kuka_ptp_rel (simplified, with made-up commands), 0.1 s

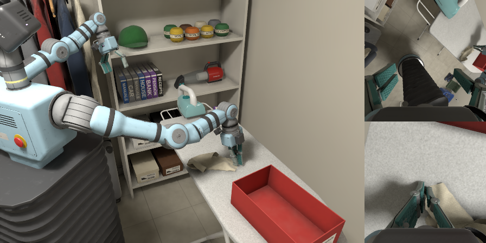R joints 44 45 48 20 -94 82, 406 -600 900, 0 -23 -97, -93 37 -8, 5. L joints 100 -13 16 25 -114 15, 520 17 1175, -8 -34 -94, -12 -93 35, 120. Torso joints 368. Camera -480 -766 1624, 78 36 -52, 40 -92 -3

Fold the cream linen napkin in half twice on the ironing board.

R: PTP_REL {A1 -1.17, A2 0.35, A3 1.55, A4 0.80, A5 -0.21, A6 0.75}
R: GRIP(3.4)
L: PTP_REL {A1 -0.38, A2 0.01, A3 0.85, A4 0.00, A5 -0.44, A6 0.19}
